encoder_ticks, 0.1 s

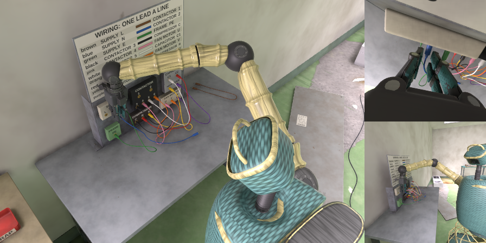R joints 125 14 68 85 -58 -80 58, 767 98 221, 8 1 -100, 8 -100 -1, 21. Torso joints 458. Base. Camera -189 483 1193, 55 -42 -72, -61 -79 0
3473,2206,2824,3013,1383,1137,2707,21,458,0,0,2048

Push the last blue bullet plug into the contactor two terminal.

3484,2207,2826,3015,1391,1131,2708,21,458,0,0,2048
